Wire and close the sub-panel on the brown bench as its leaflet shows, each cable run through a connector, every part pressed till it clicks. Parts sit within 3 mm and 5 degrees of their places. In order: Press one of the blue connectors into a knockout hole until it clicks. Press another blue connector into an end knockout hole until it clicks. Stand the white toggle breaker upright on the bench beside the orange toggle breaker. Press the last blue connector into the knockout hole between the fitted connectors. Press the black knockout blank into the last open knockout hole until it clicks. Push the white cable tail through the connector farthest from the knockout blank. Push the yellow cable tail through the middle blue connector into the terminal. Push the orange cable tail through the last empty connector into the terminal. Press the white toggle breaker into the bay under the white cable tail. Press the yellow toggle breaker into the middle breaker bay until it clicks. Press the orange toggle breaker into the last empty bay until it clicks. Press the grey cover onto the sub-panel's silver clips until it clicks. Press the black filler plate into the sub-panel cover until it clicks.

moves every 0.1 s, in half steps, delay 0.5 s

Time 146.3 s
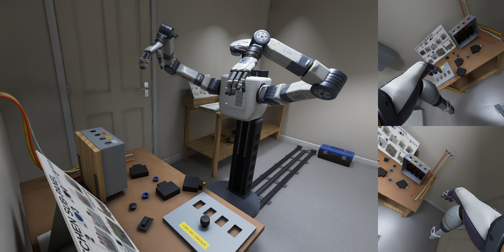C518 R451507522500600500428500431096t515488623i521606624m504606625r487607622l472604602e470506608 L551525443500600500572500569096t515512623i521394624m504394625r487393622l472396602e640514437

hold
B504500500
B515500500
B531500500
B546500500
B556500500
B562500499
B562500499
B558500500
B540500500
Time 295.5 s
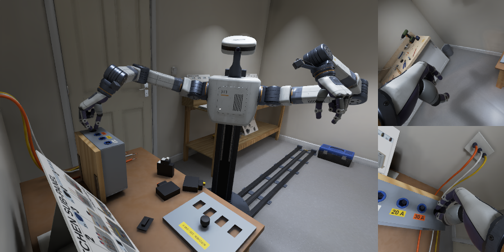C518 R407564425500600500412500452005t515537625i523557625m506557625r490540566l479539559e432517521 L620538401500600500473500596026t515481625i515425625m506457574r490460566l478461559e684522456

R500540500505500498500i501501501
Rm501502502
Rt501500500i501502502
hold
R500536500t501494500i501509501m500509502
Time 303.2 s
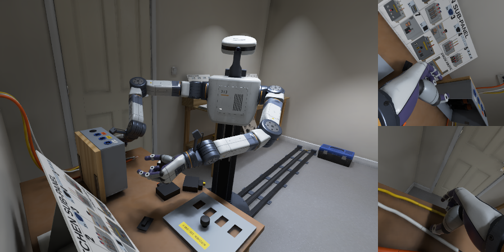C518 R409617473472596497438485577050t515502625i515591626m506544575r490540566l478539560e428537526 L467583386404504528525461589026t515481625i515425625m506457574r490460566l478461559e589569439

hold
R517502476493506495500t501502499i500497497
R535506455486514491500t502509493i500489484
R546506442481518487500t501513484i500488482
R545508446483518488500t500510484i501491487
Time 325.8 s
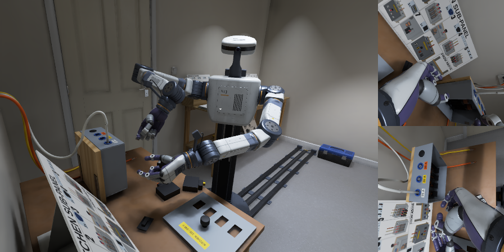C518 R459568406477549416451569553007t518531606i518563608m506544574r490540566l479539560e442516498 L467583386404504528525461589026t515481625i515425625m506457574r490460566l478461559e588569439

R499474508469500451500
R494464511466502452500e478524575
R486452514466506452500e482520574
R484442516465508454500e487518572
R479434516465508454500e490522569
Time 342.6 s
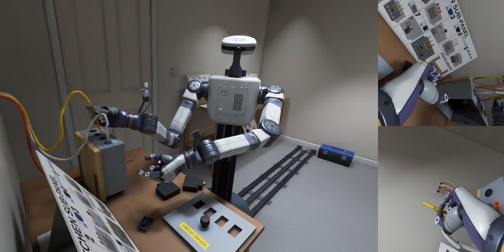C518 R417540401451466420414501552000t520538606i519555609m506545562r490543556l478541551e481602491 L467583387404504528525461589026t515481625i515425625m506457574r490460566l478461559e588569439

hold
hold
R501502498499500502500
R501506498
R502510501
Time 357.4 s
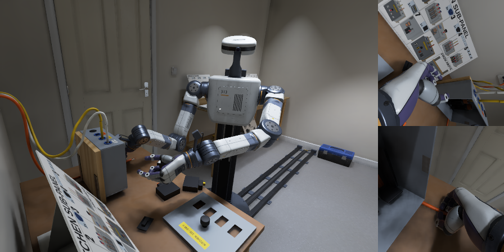C518 R417624449478595475424500566000t518534605i519554607m506544574r490540566l478539560e487614508 L467583386404504528525461589026t515481625i515425625m506457574r490460566l478461559e589569439

hold
Rm500500497r500501497l500501498
hold
Rm500500497r500501498l500501498
hold
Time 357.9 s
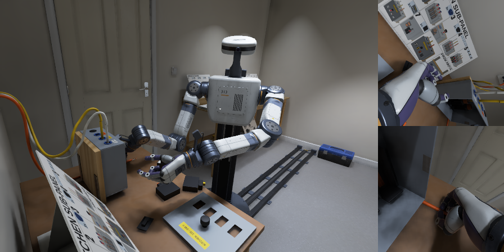C518 R417624449478594475424500565000t518537606i519554607m506544569r490540561l479540555e487614508 L467583386404504528525461589026t515481625i515425625m506457574r490460566l478461559e589569439

hold
R501494503m500501499r500501499l500501499
R502484507
R493474521t502520487i504481486m500501499r499501499
R482468534t501516490i503485489m500501498r499501499l500500499
R472464543497500501500t501512493i503489492r500501498l500501499e495500507
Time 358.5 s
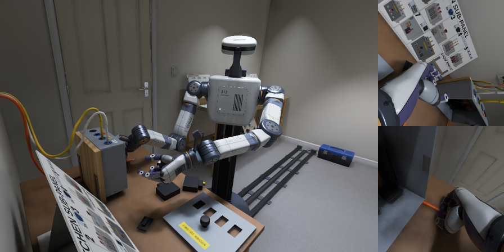C518 R417624449478594475424500565000t518537606i519554608m507544564r490541557l478541552e487614508 L467583386404504528525461589026t515481625i515425625m506457574r490460566l478461559e589569439

R469460544t501509494i502490493r500501499l500500499e499500502
R475446534492498506500r500501500
R484428522488498509500i502490494m500499501
R492418512485500512500l501500501e502492477
R495418507485500512500e508488465
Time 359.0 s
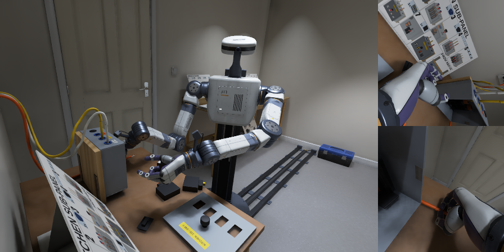C518 R415619453478595475424500565000t518537606i519554608m507546562r490542556l478542551e485614510 L467583386404504528525461589026t515481625i515425625m506457574r490460566l478461559e589569439

R499416504485498514500t500511494i500489493
R497412503483498513500t501514493i500487491
R499412504480498514500t502516491i501485489
R499412504477498517500t503518489i502483487
R502412501474498520500t504520487i504482485
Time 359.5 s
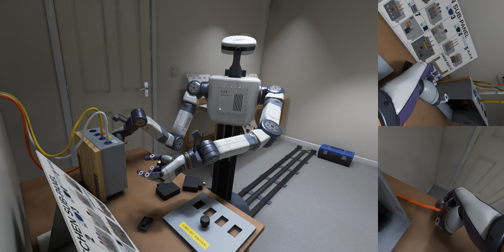C518 R410602460473590467424501565000t518536606i521554608m507545562r490543555l478542550e485612506 L467583386404504528525461589026t515481625i515425625m506457574r490460566l478461559e589569439

R504410499471498522500t504521485i505480483
R505412498469498521500
R505410498467496522500
R505410498469496523500
R505412498469498523500e490486486
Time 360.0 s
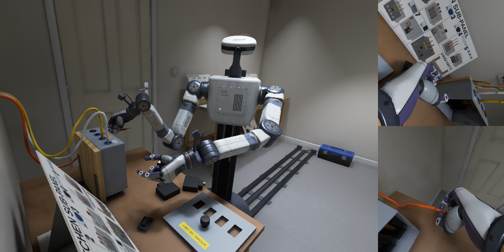C518 R409580460463580452422502563000t517537606i519554608m507545562r490543556l478542551e482608501 L467583386404504528525461589026t515481625i515425625m506457574r490460566l478461559e589569439

R505416491466498524500
R507420481463496525500
R506432470463496525500e501502503
R508446460463496525500e507510509
R507462450465498526500e511518517
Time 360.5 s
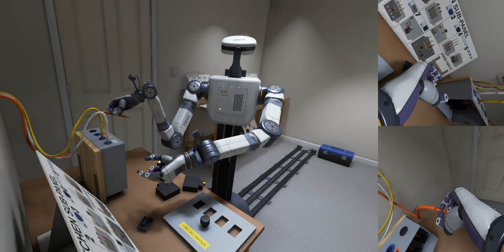C518 R410556459452557433420503560000t517537606i519554608m507545562r490543556l478542551e480604496 L467583386404504528525461589026t515481625i515425625m506457574r490460566l478461559e589569439

R509472438463498527500e505522527
R508482429463496527500e509522529
R508490424463496527500e513518524
R507496420465496526500e511514517
R508500418466496524500e498506512
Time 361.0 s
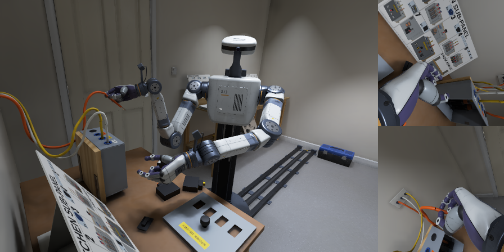C518 R411537452446523419417504556000t517537606i519554608m507545562r490543556l478542551e481605496 L467583386404504528525461589026t515481625i515425625m506457574r490460566l478461559e588569439

R501502420469496523500e498500499
R498506423474498518500e505494485
R492510432483498513500e508490477
R490512439488498509500e502488477
R483514452e488486487
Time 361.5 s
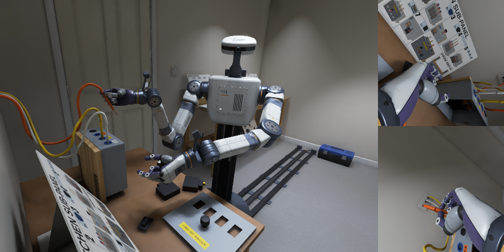C518 R413533433447487416415502553000t517537606i519554608m507545562r490543556l478542551e482608500 L467583386404504528524461589026t515481625i515425625m506457574r490460566l478461559e589569439

R482516460e484486490
R485512471499500502500
R490508480
R495502490
hold
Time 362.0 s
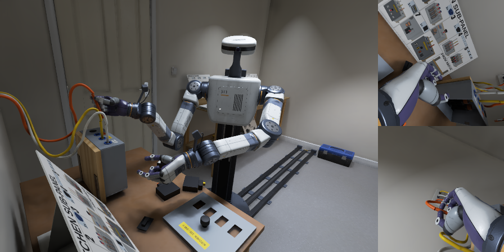C518 R412534415451467419414501552000t518537606i519555608m507545562r490543556l478542551e482605495 L467583386404504528524461589026t515481625i515425625m506457574r490460566l478461559e589569439

hold
hold
hold
R498500499
R496502501
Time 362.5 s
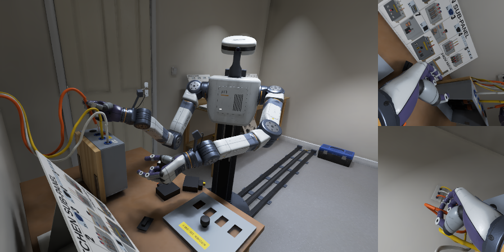C518 R410536409451467419414500552000t518537606i519555609m507545562r490543556l478542551e481603493 L467583386404504528525461589026t515481625i515425625m506457574r490460566l478461559e589569439

R494506500
R491508501
R489508500
R489506502
R493508502
R495510502
R496512501
R497512501
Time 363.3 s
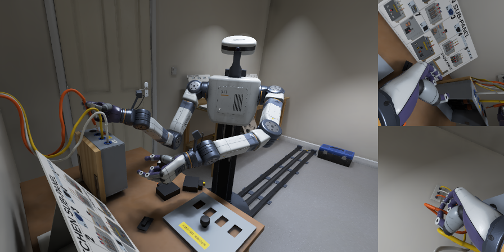C518 R409538409451467419414500551000t518537606i519555609m507545562r490543556l478542551e480603494 L467583386404504528525461589026t515481625i515425625m506457574r490460566l478461559e589569439

R501512503
R503510503
R503510503
R501510503
R502512501
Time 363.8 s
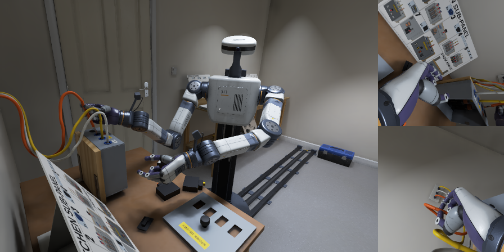C518 R407540409451467419414500552000t518537606i519555609m507545562r490543556l478542551e480604495 L467583386404504528525461589026t515481625i515425625m506457574r490460566l478461559e589569439

R502510501
R502510501t502521486i505479482
R501506503
hold
hold
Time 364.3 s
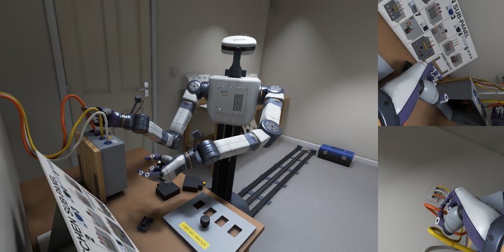C518 R407543410451467419414500551000t518537606i519555609m507545562r490543556l478542551e481606497 L467583386404504528525461589026t515481625i515425625m506457574r490460566l478461559e589569439

hold
R505502504506500496500
R512504508513500492500
R518506515524500487500
R521510518529500483500
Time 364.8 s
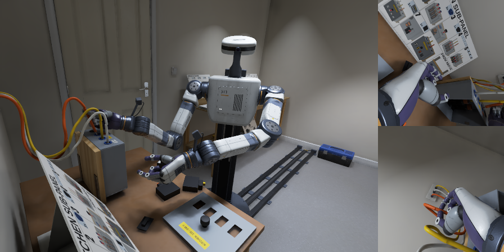C518 R408545410451467419414500551000t518537606i519554609m507545562r490543556l478542551e481606498 L467583386404504528525461589026t515481625i515425625m506457574r490460566l478461559e589569439

R523512519534500482500
R522514516535500480500
R515514512535500480500
R508516507535500480500
R504518506535500480500
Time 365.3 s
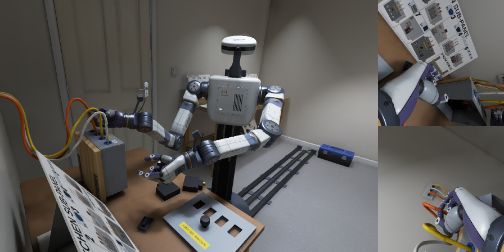C518 R411547413449483416414501552000t518537606i519554608m507545562r490543556l478542551e483607498 L467583386404504528525461589026t515481625i515425625m506457574r490460566l478461559e589569439

R502520505533500480500
R501522504527500484500
R501524504521500488500
R499528504515500493500
R499526502511502493500
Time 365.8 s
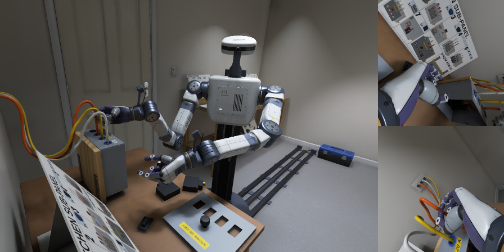C518 R414553415449517415414500551000t517537606i519554608m507545562r490543556l478542551e483605495 L467583386404504528525461589026t515481625i515425625m506457574r490460566l478461559e589569439

R497532501508502494500
R498534499506502494500t502521485i504480483
hold
R500530500506500496500
R499522502
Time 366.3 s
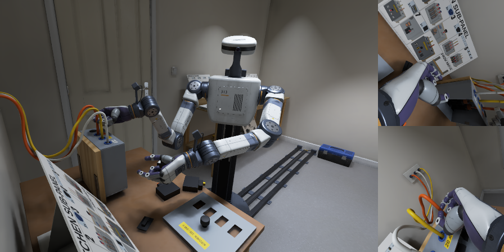C518 R415557415452533419414499551000t518537606i519554608m507545562r490543556l478542551e482603493 L467583386404504528525461589026t515481625i515425625m506457574r490460566l478461559e589569439

R499512502
R499502502
R499496502
R499494502
hold
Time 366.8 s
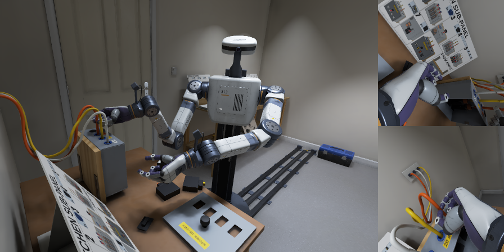C518 R415558415452535420414499551000t519537605i520554608m507545562r490543556l478542551e482603492 L467583386404504528525461589026t515481625i515425625m506457574r490460566l478461559e589569439

hold
R502498501
hold
hold
hold
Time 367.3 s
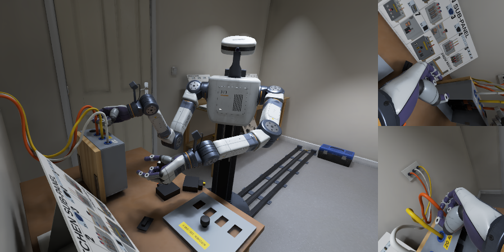C518 R414557415453537420414500551000t519537606i519554609m507545562r490543556l478542551e482602491 L466583386404504528525461589026t515481625i515425625m506457574r490460566l478461559e589569439

R504498501500500500500t502518488i504482486
Rt501508496i502491495
Rt500499500i500501500
R502498501t500497500i500503500
Rt500495500i498504500
Rt499494500i499506499m500499504r500498504l501498502
Rt499498500i498506498m500499506l500499503
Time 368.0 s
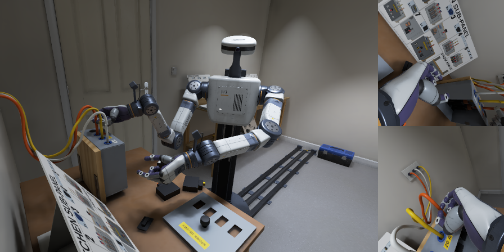C518 R414557415453537420414500551000t519537606i519555609m507545562r490543556l478542551e482602491 L466583386404504528524461589026t515481625i515425625m506457574r490460566l478461559e589569439

Ri498503499m500500507r500498507l501498506
Ri499500500m500500506r500500504l500499504
Rm500500505r500500504
Ri500499500m500499504l500500502
R507494511m500500502r500500502
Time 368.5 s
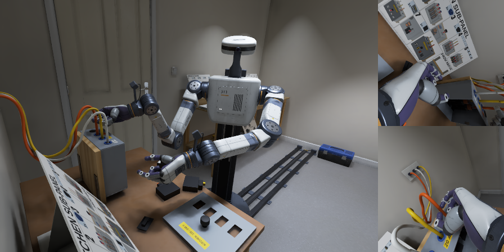C518 R414557415453537420414500551006t518531606i519562608m507544566r490542559l478541553e482602491 L467583386404504528524461589026t515481625i515425625m506457574r490460566l478461559e589569439

R513488524m500500501l500500502
R519486530r500499501
R519486530r500499501
R512492519
Rl501499501
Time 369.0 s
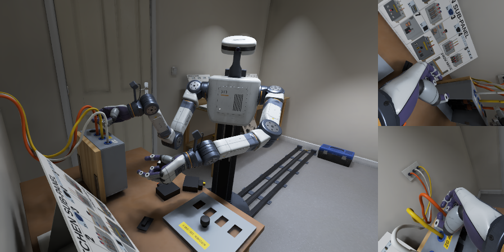C518 R415557416453537420414500551005t518532606i518562608m507543573r490541564l478540558e482602491 L467583386404504528525461589026t515481625i515425625m506457574r490460566l478461559e589569439

hold
hold
hold
R518484532
R535472557e490508518
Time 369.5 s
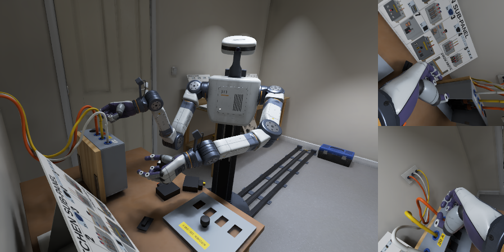C518 R418554421453537420414500551005t518532606i518562608m507543574r490540566l478539559e483604493 L467583386404504528525461589026t515481625i515425625m506457574r490460566l478461559e589569439

R529476551e488506517
Re491502507
R499502502
hold
hold
Rt500499502i500501502m500500501
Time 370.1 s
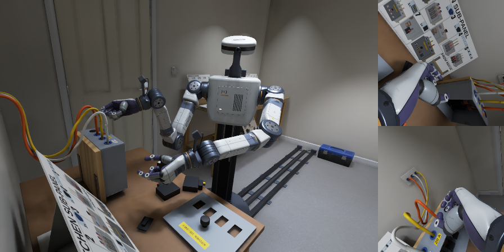C518 R422551428452537420414500551005t518532606i518562608m507543574r490540566l479539560e481605495 L467583386404504528525461589026t515481625i515425625m506457574r490460566l478461559e589569439

Rt500493509i499509511m499501512
R501500498t500479517i501525517m498512533
Rt501465516i504536513m499538547
Rt500467508i504529504m501559536
Rt497477500i505514500m502544516
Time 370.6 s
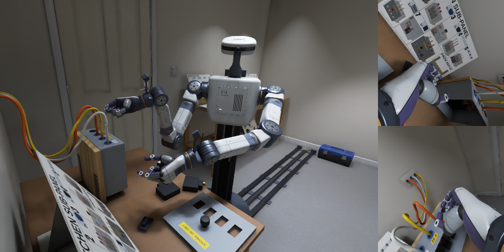C518 R423551429453537420414500551005t518532606i518562608m507543574r490540566l479539560e481605495 L467583386404504528525461589026t515481625i515425625m506457574r490460566l478461559e589569438

Ri503507499m501527502
hold
hold
R504502501500496511500t499505501i501497501m500497500 L522488504496502492500e535466472
R509504503502492524500t500516501i501488500m500489499 L546474508491502482500e570436453
